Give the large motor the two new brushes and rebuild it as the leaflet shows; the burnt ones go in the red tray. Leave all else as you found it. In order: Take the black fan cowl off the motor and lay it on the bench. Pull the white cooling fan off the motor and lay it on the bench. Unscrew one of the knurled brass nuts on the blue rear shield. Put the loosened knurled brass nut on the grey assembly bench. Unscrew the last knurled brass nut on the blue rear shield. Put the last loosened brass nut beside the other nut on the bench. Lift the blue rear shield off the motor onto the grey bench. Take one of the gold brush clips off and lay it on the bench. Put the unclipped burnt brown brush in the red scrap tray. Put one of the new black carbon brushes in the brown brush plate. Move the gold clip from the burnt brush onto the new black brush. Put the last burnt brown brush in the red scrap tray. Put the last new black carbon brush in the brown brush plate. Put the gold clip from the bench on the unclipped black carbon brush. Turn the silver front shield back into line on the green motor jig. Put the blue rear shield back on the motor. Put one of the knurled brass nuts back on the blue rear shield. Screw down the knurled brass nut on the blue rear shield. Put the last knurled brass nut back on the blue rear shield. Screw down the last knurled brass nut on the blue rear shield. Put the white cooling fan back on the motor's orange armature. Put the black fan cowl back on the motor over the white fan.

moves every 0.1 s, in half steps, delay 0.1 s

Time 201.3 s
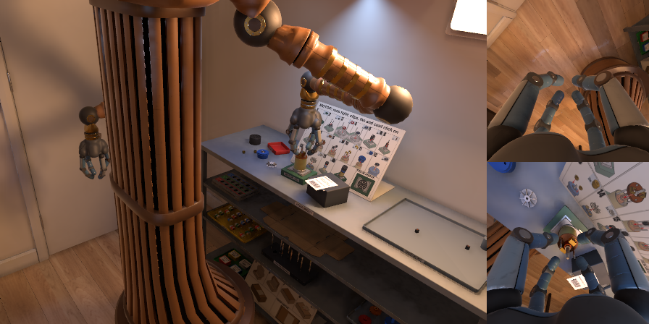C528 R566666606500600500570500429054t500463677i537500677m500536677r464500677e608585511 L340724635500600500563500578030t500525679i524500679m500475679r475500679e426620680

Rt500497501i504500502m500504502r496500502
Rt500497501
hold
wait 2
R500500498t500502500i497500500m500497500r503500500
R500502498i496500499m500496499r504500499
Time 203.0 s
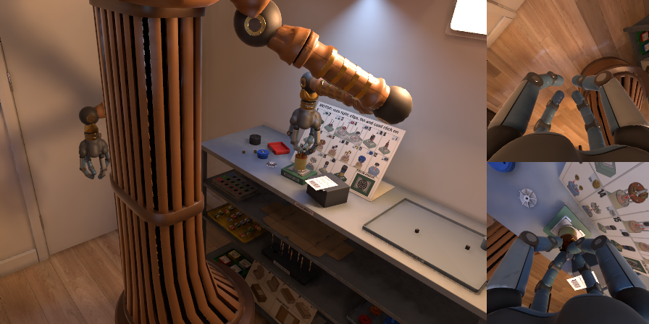C528 R566667606501600500570500429036t500472677i511500669m500528677r489500669e608585511 L340724635500600500563500578030t500525679i524500679m500475679r475500679e426620680

Ri489500493m500468481r512500493
Rt500521489i490501494m500469482r510499494
Rt500520489i491501494m500470483r509499494
Rt500519490i492500495m500471484r508499495
Ri492500496m501472485
Rt500518490i493500496m501473485r507499496
Rt500518491m501474486r506499496
Rt500517491i494501496m500474486
R500498498i495501497m500475487r505499497
R500492498
R500486498
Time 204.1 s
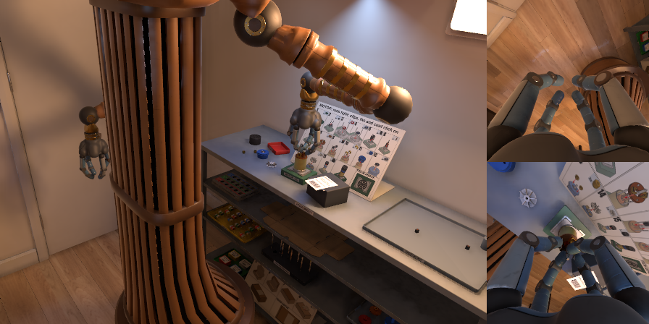C528 R566666606501600500570500429036t500472678i512499670m500528678r489500670e608585511 L340724635500600500563500578030t500525679i524500679m500475679r475500679e426620680

R498482498t500516492m500476487r505499497
R498480498i496500497r504499497
hold
R500488498i496500498m501477488r504499498
hold
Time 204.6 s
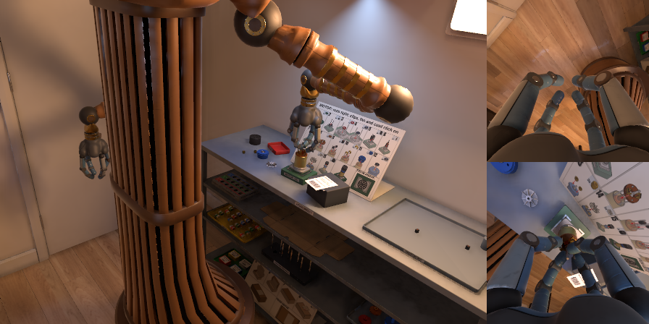C528 R566664606500600500570500429036t500472678i512499670m500528678r488499671e608584511 L340724635500600500563500578030t500525679i524500679m500475679r475500679e426620680

hold
Rt500515493i497501498m500478489r503499498
Rt500514493m499479489
Ri498501499r502499498
Rt500513493i499501499m500481490r501499499
